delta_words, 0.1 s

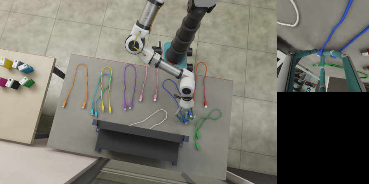R 307 1203 62, 16 81 -56, 96 1 28, 16, tips 0 -28 198, 7 2 198, -6 2 197. Base. Camera 1218, 0 98 20, 100 0 0

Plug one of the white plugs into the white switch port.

R right 0 open 7t500496499i501502501m498502501 B500500500
